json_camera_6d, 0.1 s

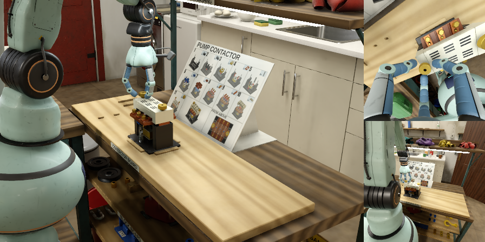R -122 -90 1344, 0 93 37, -43 34 -84, 37, tips 0 -27 146, 23 13 146, -23 13 146. Base. Camera 589, 0 -93 -37
{"arm": {"position": [-0.122, -0.090, 1.344], "rotation": [0.902, 0.159, -0.402, -0.432, 0.337, -0.836], "gripper": 0.037, "thumb": [0.000, -0.027, 0.146], "index": [0.023, 0.013, 0.146], "middle": [-0.023, 0.013, 0.146]}, "base": [0.000, 0.000, 0.000]}

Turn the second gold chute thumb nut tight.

{"arm": {"position": [-0.121, -0.089, 1.343], "rotation": [0.913, 0.150, -0.380, -0.409, 0.341, -0.846], "gripper": 0.037, "thumb": [0.000, -0.027, 0.146], "index": [0.023, 0.013, 0.146], "middle": [-0.023, 0.013, 0.147]}, "base": [0.000, 0.000, 0.000]}
